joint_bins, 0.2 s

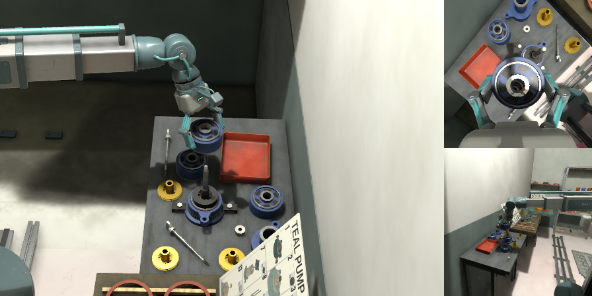R joints -13 85 98 98 -22 -73 -117, 755 75 154, 30 -30 -91, -71 -70 0, 86. Torso joints 706. Base. Camera 745 -977 1252, 3 68 -73, 100 0 4

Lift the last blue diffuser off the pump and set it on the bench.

116 122 132 132 125 129 142 204 128 128 128 128
